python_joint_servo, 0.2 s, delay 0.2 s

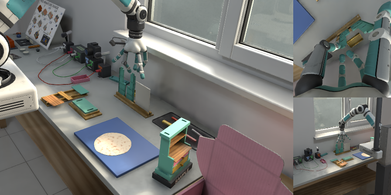R joints -10 42 85 0 53 8, 661 109 954, -1 0 -100, 100 4 -1, 25, tips 0 -21 147, 109 -35 133, 12 17 147, -12 17 147, -108 -35 133. Torso joints 714. Base. Camera -51 -873 1461, 56 68 -47, 80 -60 7
arm.servo_j([-0.179, 0.728, 1.490, -0.003, 0.928, 0.141])
arm.gripper.move(0.025)
arm.move_thumb(0.000, -0.021, 0.147)
arm.move_index(0.109, -0.035, 0.133)
arm.move_middle(0.012, 0.017, 0.147)
arm.move_ring(-0.012, 0.017, 0.147)
arm.move_little(-0.108, -0.035, 0.133)
torso.move(0.714)
base.move(0.000, 0.000, 0.000)

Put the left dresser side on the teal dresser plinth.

arm.servo_j([-0.178, 0.772, 1.497, 0.004, 0.869, 0.136])
arm.gripper.move(0.026)
arm.move_thumb(0.000, -0.021, 0.146)
arm.move_index(0.112, -0.036, 0.129)
arm.move_little(-0.112, -0.036, 0.129)
